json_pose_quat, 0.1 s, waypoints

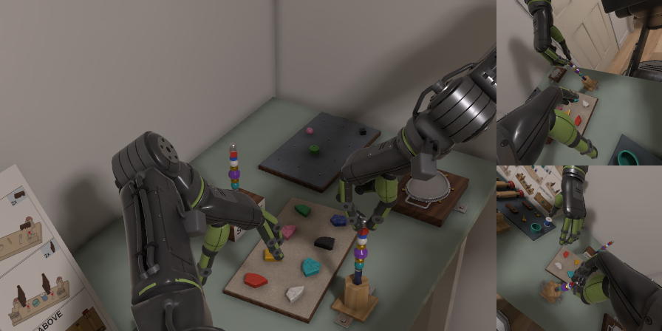R 409 -71 171, -1 1 -100, 97 24 -1, 2, tips 15 38 124, 24 55 125, 6 55 125, -11 43 56, -22 42 51. L 517 81 137, -2 0 -100, 42 91 -1, 96, tips 15 12 123, 21 -106 124, 4 -106 125, -13 -107 122, -28 -104 102. Base. Camera 52 590 789, 54 -62 -57, -77 -64 -3
{"right": {"position": [0.409, -0.071, 0.171], "rotation": [0.008, -0.616, -0.788, 0.000], "gripper": 0.002, "thumb": [0.015, 0.038, 0.124], "index": [0.024, 0.055, 0.125], "middle": [0.006, 0.055, 0.125], "ring": [-0.011, 0.043, 0.056], "little": [-0.022, 0.042, 0.051]}, "left": {"position": [0.517, 0.081, 0.137], "rotation": [0.010, -0.215, -0.977, 0.003], "gripper": 0.096, "thumb": [0.015, 0.012, 0.123], "index": [0.021, -0.106, 0.124], "middle": [0.004, -0.106, 0.125], "ring": [-0.013, -0.107, 0.122], "little": [-0.028, -0.104, 0.102]}, "base": [0.000, 0.000, 0.000]}

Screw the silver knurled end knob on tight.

{"right": {"position": [0.408, -0.070, 0.170], "rotation": [0.010, -0.831, -0.557, 0.003], "gripper": 0.000, "thumb": [0.016, 0.044, 0.122], "index": [0.022, 0.051, 0.124], "middle": [0.006, 0.052, 0.123], "ring": [-0.011, 0.044, 0.056], "little": [-0.021, 0.040, 0.052]}, "left": {"rotation": [0.008, -0.211, -0.977, 0.003]}}
